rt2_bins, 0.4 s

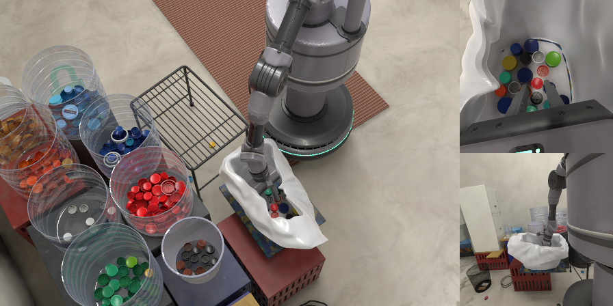R 391 302 327, -5 40 -92, 99 12 0, 36. Camera 875 903 2199, -22 -41 -89, -83 56 -5

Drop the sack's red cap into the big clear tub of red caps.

0 128 132 121 128 128 128 172
